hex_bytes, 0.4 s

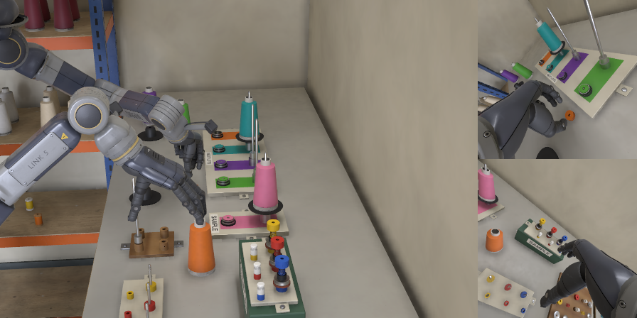R -138 607 1102, 0 100 0, 100 0 7, 96, tips 15 -12 123, 21 106 124, 4 106 125, -13 107 122, -28 104 102. L -132 791 1680, 1 100 5, -27 5 -96, 34, tips 15 -22 124, 24 -71 125, 6 -71 125, -10 -40 66, -21 -39 60. Base. Camera 1693, -1 41 91, 100 1 0

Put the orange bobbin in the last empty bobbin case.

8008008008008008000008008008008008008008008008008008008008008008007FD810884800800800A52800800800800800800800800800800800800800800800800800800
